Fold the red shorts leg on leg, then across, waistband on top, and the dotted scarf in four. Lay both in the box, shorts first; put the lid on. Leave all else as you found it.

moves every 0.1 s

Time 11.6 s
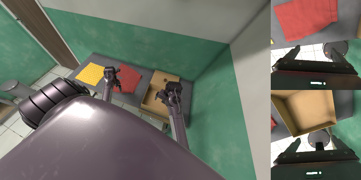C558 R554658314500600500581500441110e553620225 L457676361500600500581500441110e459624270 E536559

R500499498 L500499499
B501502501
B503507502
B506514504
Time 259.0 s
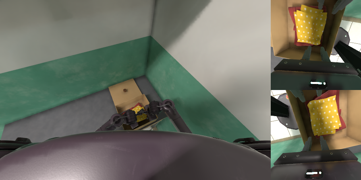C558 R526685301489599506470491595028e576622231 L496684290501599513548511413032e423620230 E500558

R510488496499513502500e468503477 L485481512503489501500
R511490495499513501500e468501478 L485482512503490501500
R507495496499508500500e480500488 L491489507
R502499498499502500503e493500497 L496496503501498500500
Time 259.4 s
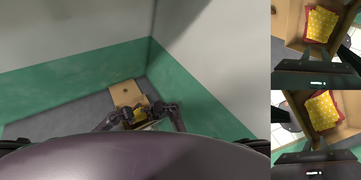C558 R531681299488599506489492599028e564623222 L490676296498598518561515422036e422620230 E500558

R501500500500500500500e500500501
hold
hold
R500499499500500500503
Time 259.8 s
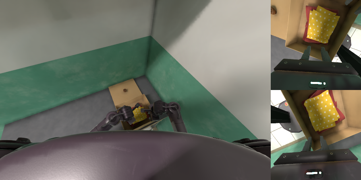C558 R531681299488599506489493599031e564623222 L490676296498598518561515423036e422620229 E500558

hold
hold
R507499493500506501500 L496499514501494500503
R516499486500513502500e501494475 L491498528502488499505
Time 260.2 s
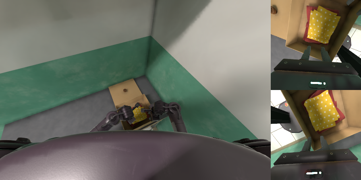C558 R531681299487599506490493599031e564623220 L490676297498598518562515423036e423620230 E500558

R519499484500515503500e500492471 L489497532502486498500
R518498484500515503503e502492476 L490497530502486498508
R517499486499515502500e503492479 L490498531502486499500
R516500487499515502504e502491480 L490499531502486499503
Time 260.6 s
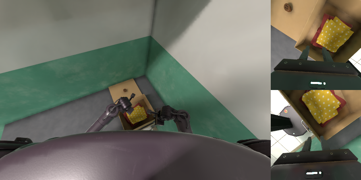C558 R540680292485598509516494598031e564619209 L484676313495598520579516441044e428622234 E500558

R515499488500515503500e501492480 L491499531502486498500
R514499487500515503505e499492481 L491499530503486498500
R513499487499515503500e497492483 L492498529503486499500
R512499489499515502500e496491484 L492498528502486499505
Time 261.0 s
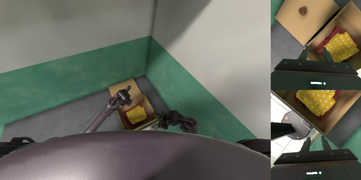C558 R547680287483598511539496592037e564615200 L481675327493597522590516460047e432623241 E500558

R511500490500515502500e495491485 L493499528502486498500
R511500490500515503503e494492485 L493499528502486498503
R509499491500515503500 L493499527502486499500
R508499492499514502500 L494499527503486499500
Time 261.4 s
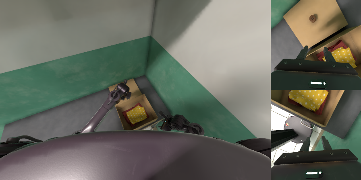C558 R551680283482597515559499581040e561611193 L478675339490597523597514481055e436622250 E500558

R507500492499509501500 L495500526503486498500
R506500492 L495502526502487497503
R506501492 L496504526502487496500
R506501492 L497506526502486496500
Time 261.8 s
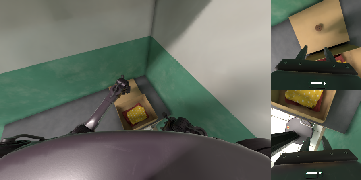C558 R555680280482597516566500575040e560609190 L476677352490597524599510502058e441621258 E500558

R506502493 L498508525502486497500
R505502494 L499510525502486497500
R504502494 L499511524502486497500
R503503494 L499512523502486496504
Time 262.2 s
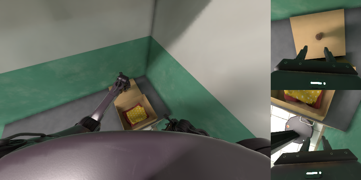C558 R557681277482597516565500576040e561608188 L475681362489597523597506521058e446617267 E500558

R503503495 L500513523502486496500
R502503496 L500512521502488497500
R501501497 L500507513501493498500
hold
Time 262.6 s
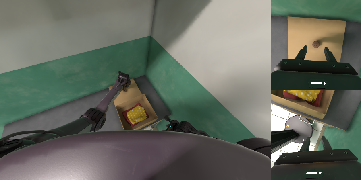C558 R558683276482597515565500576040e562606186 L475687372489597523591500541062e452612275 E500558

hold
hold
hold
hold
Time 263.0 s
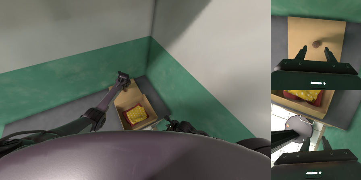C558 R558682276482597516565500576040e562606187 L475686372489597524591500541062e452612276 E500558

hold
L500499499
R499500499
hold
R499500498
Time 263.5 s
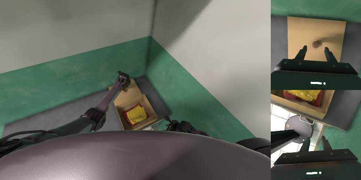C558 R558683276482597516565500576040e562606187 L475686372489597524591500541062e452612275 E500558

hold
hold
hold
R486497505500502499503
R474494511499505499505
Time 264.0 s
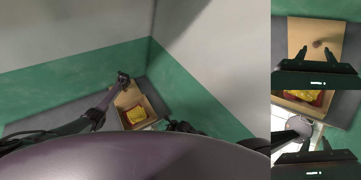C558 R557683276482597516566500575040e562606186 L475687372489597524591500541062e452612275 E500558

R470494513499506498500
R470495513499506498507
R472496512499505498500
R473496512499505498503
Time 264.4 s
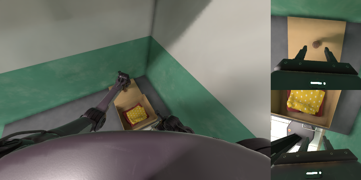C558 R544680282486598515572500569047e569608190 L475687372490597524591500541062e453612275 E500558

R474498511499506498500
R475498512499506498503
R476498512499506498500
R476499512499506499500
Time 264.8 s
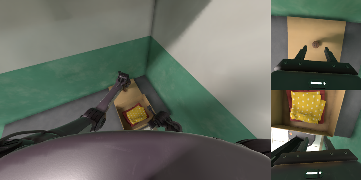C558 R532679288492599514579498562053e578614201 L475686372489597524591500541062e452612275 E500558

R477499512499505499500
R478500512499505498504
R478501512498506498500
R478503513498506499500
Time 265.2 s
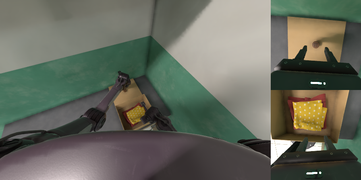C558 R522680294495599512584497555057e578619214 L475686372489597524591500541062e452612275 E500558

R477506514498505500500
R477509514498505500504
R479511513498506500500
R482512512498506500500
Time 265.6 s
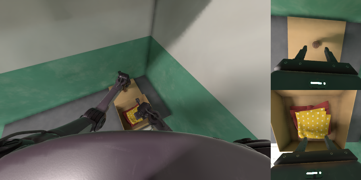C558 R513684300497600509588498547061e571623225 L475687372490597524591500541062e453612275 E500558

R486513509498505500500
R491513506498505500500
R495514502
R498515501
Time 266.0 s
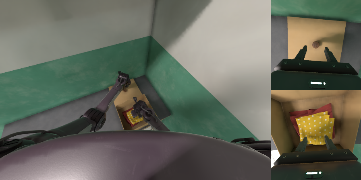C558 R508690304498600506591499541061e566624230 L475687371490597524591500541062e453612275 E500558

R499517500
R499517500
R499514500
R500510499
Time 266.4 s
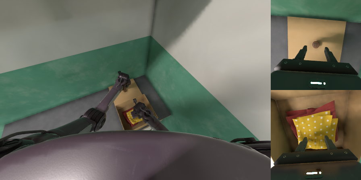C558 R508698304498600506591500541061e565624232 L475687371490597524591500541062e452612275 E500558

R501506497
R502503495
R503501493
R503501492
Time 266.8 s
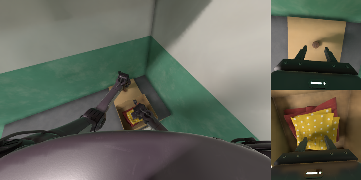C558 R508700303498600506591500541061e566624230 L475686371490597524591500541062e453612275 E500558

R504501490
R505501490
R504501490
R504501490
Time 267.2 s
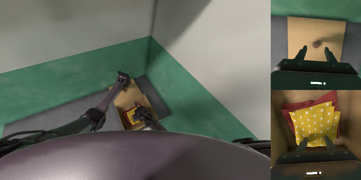C558 R510700299498600506591500541061e568623228 L475687372490597524591500541062e452612275 E500558

R504501491
R503502492
R503502492
R503503492
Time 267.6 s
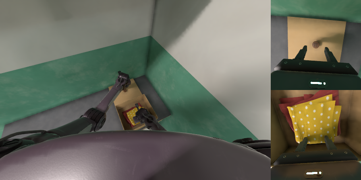C558 R512701295497600506591500541061e570623225 L475687372490597524591500541062e452612275 E500558

R503503493
R503503493
R503503493
R502503494
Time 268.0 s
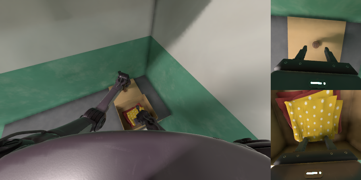C558 R513703292498600506591500541061e572622224 L475686372490597524591500541062e452612275 E500558

R501502496
hold
hold
hold
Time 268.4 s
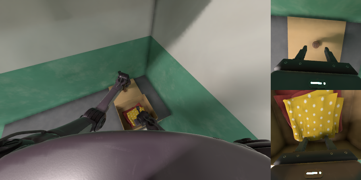C558 R513703292498600506591500541061e572622223 L475687372490597524591500541062e452612275 E500558

R500493500
R499487500
R499484500
R500484500
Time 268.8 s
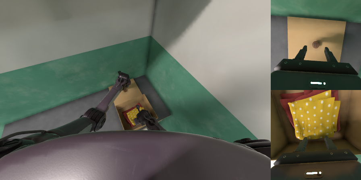C558 R513698292497600506591500541061e573622223 L475686372490597524591500541062e452612275 E500558

R500484499
R500483499
R500482499
R500482499
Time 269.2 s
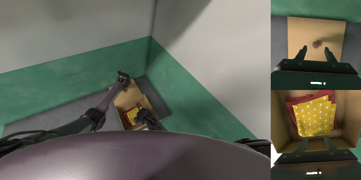C558 R513691292497600506591500541061e574621221 L475687372490597524591500541062e452612275 E500558

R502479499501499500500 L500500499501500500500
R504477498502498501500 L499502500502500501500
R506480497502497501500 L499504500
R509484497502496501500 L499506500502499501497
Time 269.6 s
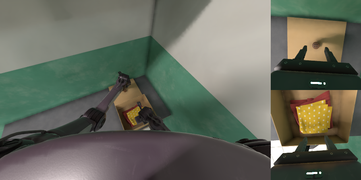C558 R515681292496600509589500545061e576620219 L475688372488596525591500541062e452612275 E500558

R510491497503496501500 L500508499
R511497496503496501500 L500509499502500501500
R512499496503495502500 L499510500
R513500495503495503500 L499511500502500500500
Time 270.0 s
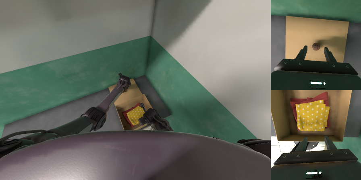C558 R521680290492599513586500551061e579618212 L475693372487595528591500541059e453612276 E500558

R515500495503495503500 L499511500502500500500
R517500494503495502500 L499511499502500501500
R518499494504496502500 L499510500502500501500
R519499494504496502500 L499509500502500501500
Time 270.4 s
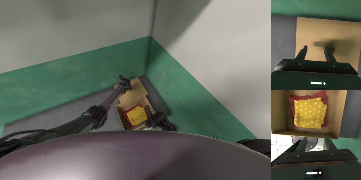C558 R528680288487598517582500557061e579614202 L474698373486594530591500541059e454611277 E500558

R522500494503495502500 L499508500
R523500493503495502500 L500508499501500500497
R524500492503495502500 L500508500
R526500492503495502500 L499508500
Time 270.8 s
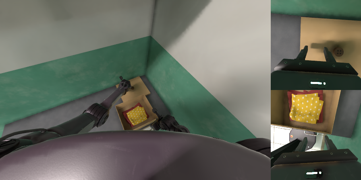C558 R539680286483596520577501563061e573609191 L475702373486594531591500541056e456609280 E500558

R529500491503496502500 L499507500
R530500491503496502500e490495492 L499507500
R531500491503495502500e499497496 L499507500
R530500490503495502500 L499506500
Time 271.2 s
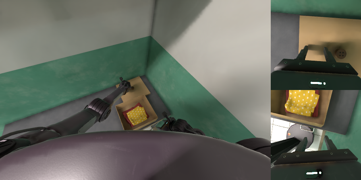C558 R553680282478595524573500569061e568606187 L474706374486594531591500541056e459604284 E500558

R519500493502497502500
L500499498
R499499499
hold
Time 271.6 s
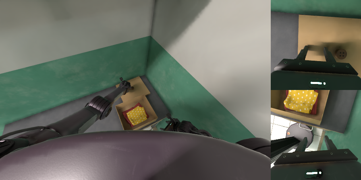C558 R556680281476594525572500570061e569605186 L474707374486594531591500541056e460602286 E500558

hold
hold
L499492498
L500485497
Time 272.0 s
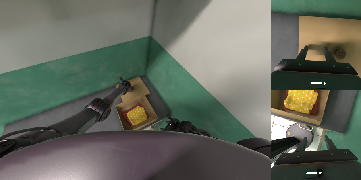C558 R556680281476594524572500570061e569605186 L474706374486594531591500541056e459604284 E500558

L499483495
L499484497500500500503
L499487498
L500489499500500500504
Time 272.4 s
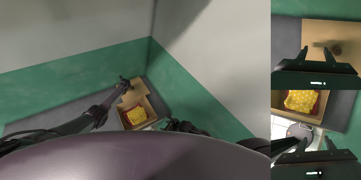C558 R556680281476594524572500570061e569605186 L474699373486594531591500541056e455610278 E500558

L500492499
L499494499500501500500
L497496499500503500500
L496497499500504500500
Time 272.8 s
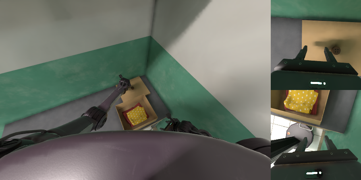C558 R556680281476594524572500570061e569605186 L474697373486594531592500539060e454611276 E500558

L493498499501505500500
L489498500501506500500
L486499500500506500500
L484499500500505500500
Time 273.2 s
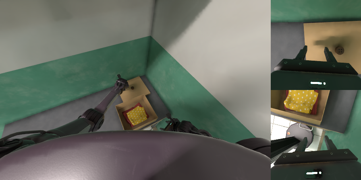C558 R556680281476594524572500570061e569605186 L469696374489594533595500530060e450613275 E500558

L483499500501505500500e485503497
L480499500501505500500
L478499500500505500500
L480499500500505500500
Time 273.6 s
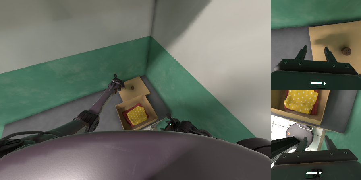C558 R556680281476594524572500570061e569605186 L461696374491594534597500523060e444614273 E500558

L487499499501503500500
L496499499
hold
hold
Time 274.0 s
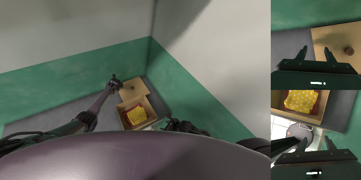C558 R556680281476594524572500570061e569605186 L459696374492593535598500521060e442615272 E500558

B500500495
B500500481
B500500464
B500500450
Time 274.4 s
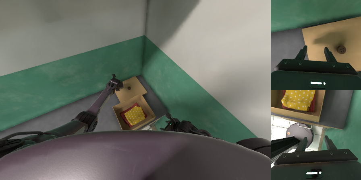C558 R556680281476594524572500570061e570605188 L459696374492593535598500521060e441615270 E500558

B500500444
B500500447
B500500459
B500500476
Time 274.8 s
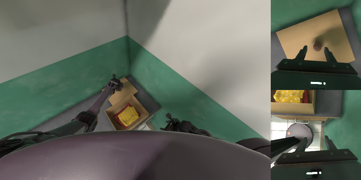C558 R556680281476594524572500570061e569605187 L458696374492593535598500521060e441615271 E500558

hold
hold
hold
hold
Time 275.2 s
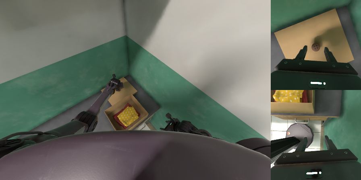C558 R556680281476594524572500570061e569605186 L459696374492593535598500521060e442615272 E500558

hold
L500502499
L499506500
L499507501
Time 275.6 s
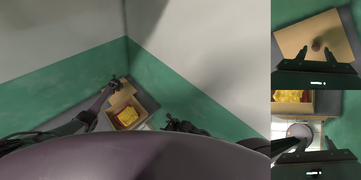C558 R556680281476594524572500570061e569605186 L458698374492593535598500521060e442614273 E500558

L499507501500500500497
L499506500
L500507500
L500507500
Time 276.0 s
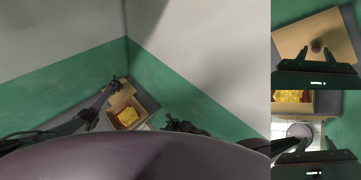C558 R556680281476594524572500570061e569605186 L458701375492593535598500521057e444613275 E500558

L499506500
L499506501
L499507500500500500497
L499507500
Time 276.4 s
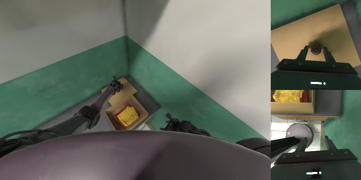C558 R556680281476594524572500570061e569605186 L458705376492593535598501521054e445611278 E500558

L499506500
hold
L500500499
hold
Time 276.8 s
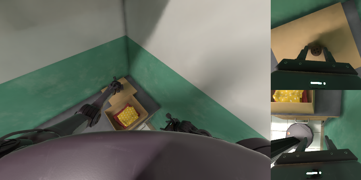C558 R556680281476594524572500570061e569605186 L458706376492593535598500521054e446610279 E500558

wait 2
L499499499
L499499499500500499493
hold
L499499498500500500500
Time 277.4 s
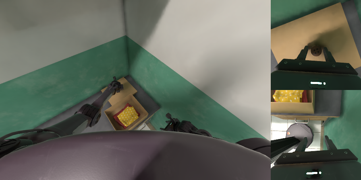C558 R556680281476594524572500570061e569605186 L458706376493593535598500521054e446610279 E500558

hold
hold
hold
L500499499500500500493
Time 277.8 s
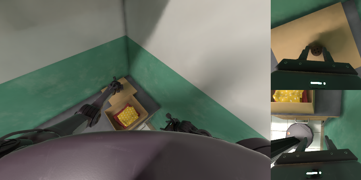C558 R556680281476594524572500570061e569605186 L458706376492593535598500521041e446610279 E500558

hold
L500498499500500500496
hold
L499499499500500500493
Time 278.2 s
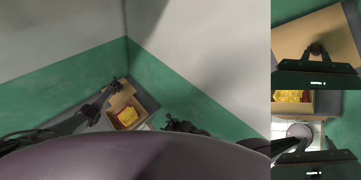C558 R556680281476594524572500570061e569605186 L458706376492593535598500521035e446610279 E500558

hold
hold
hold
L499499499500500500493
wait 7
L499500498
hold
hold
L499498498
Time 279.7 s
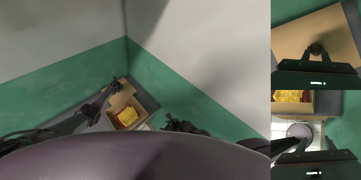C558 R556680281476594524572500570061e569605186 L458706376492593535598500521035e446609280 E500558

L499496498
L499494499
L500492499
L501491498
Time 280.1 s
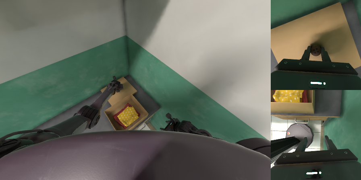C558 R556680281476594524572500570061e569605186 L457704376492594535598500521035e445611278 E500558

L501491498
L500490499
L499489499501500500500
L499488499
